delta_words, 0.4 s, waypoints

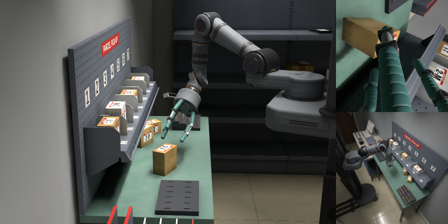R 9 572 1623, -39 56 -73, 62 -42 -66, 81. Camera 706, 0 29 96, 100 1 0

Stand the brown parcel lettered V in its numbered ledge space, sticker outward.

R left 10 near 19 tipaway 8 tipright 4
